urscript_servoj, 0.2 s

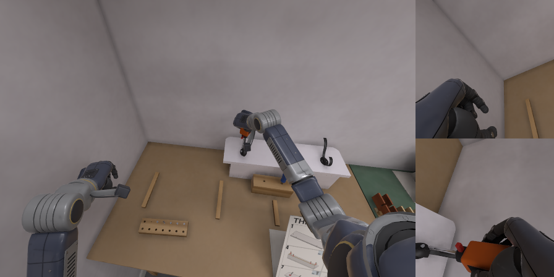R joints 38 44 -47 75 25 -57 -46, 667 -306 1165, 40 -48 -78, 74 67 -3, 36, tips 15 20 124, 20 71 125, 4 71 125, -13 68 121, -27 66 109. L joints 67 14 -68 128 8 -81 10, 459 212 1216, 26 0 -97, -97 0 -26, 13, tips 15 -27 124, 15 -67 126, 6 -43 74, -10 -41 66, -22 -39 60. Torso joints 845. Base. Camera 114 -17 1708, 69 -14 -71, -20 -98 0
servoj([0.6703, 0.7710, -0.8154, 1.3162, 0.4390, -0.9890, -0.7976]) # right
rq_move(160) # right
set_thumb([0.015, 0.020, 0.124]) # right
set_index([0.020, 0.071, 0.125]) # right
set_middle([0.004, 0.071, 0.125]) # right
set_ring([-0.013, 0.068, 0.121]) # right
set_little([-0.027, 0.066, 0.109]) # right
servoj([1.1718, 0.2485, -1.1891, 2.2354, 0.1334, -1.4118, 0.1676]) # left
rq_move(219) # left
set_thumb([0.015, -0.027, 0.124]) # left
set_index([0.015, -0.067, 0.126]) # left
set_middle([0.006, -0.043, 0.074]) # left
set_ring([-0.010, -0.041, 0.066]) # left
set_little([-0.022, -0.039, 0.060]) # left
set_torso([0.845])
set_base([0.000, 0.000, 0.0000])

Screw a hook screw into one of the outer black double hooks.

servoj([0.6809, 0.7464, -0.8233, 1.3578, 0.4043, -0.9843, -0.7873]) # right
rq_move(199) # right
set_thumb([0.016, 0.059, 0.110]) # right
set_index([0.020, 0.048, 0.118]) # right
set_middle([0.004, 0.060, 0.122]) # right
set_ring([-0.012, 0.063, 0.120]) # right
set_little([-0.026, 0.065, 0.108]) # right
servoj([1.1732, 0.2474, -1.1891, 2.2352, 0.1341, -1.4109, 0.1658]) # left
set_thumb([0.015, -0.026, 0.124]) # left
set_index([0.015, -0.066, 0.125]) # left
set_middle([0.006, -0.044, 0.074]) # left
set_little([-0.021, -0.039, 0.060]) # left
set_base([0.000, 0.000, 0.0001])
